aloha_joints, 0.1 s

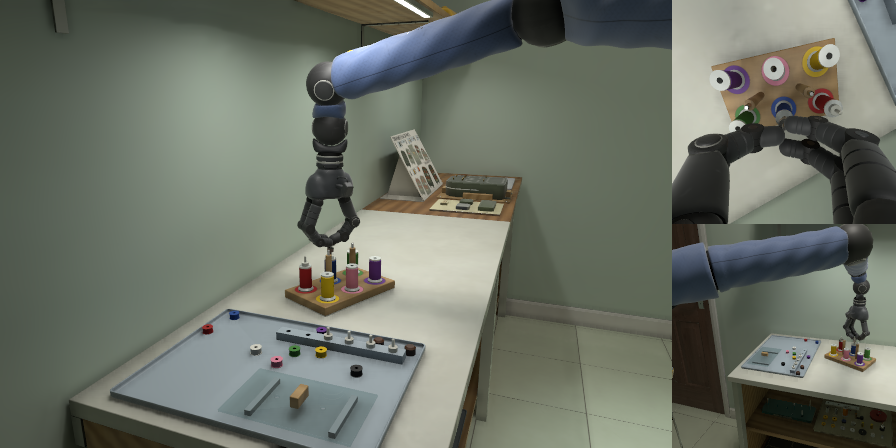R joints 106 56 -127 67 -70 18 52, 828 -711 109, 2 1 -100, 65 76 2, 0, tips 0 -11 159, 15 9 160, -15 5 159. Torso joints 709. Base. Camera 408 299 450, 36 -90 -26, -93 -37 -1
[1.856, 0.976, -2.221, 1.169, -1.227, 0.308, 0.908, 0.00, 0.000, -0.011, 0.159, 0.015, 0.009, 0.160, -0.015, 0.005, 0.159, 0.709, 0.000, 0.000, 0.000]

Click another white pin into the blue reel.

[1.850, 0.977, -2.219, 1.169, -1.222, 0.306, 0.909, 0.00, 0.000, -0.010, 0.158, 0.015, 0.008, 0.159, -0.015, 0.005, 0.159, 0.709, 0.000, 0.000, 0.000]
